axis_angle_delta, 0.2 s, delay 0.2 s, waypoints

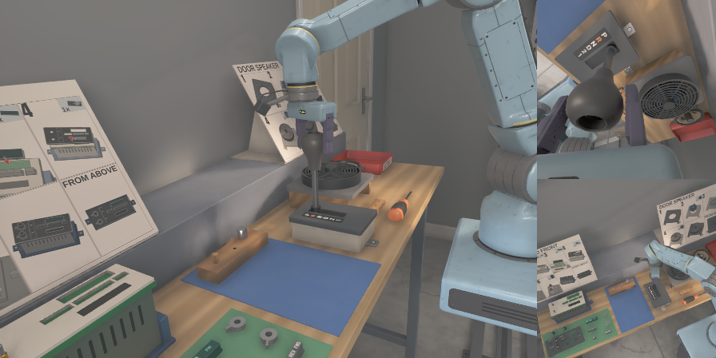R 471 230 200, 0 0 -100, 93 -37 0, 66. Base. Camera 119 919 379, 52 -80 -31, -85 -52 -7

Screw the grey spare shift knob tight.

position: -0.2 2.7 0.0; rotation: 0.00 0.00 1.00 50.8
base: 0.0 0.0 0.0
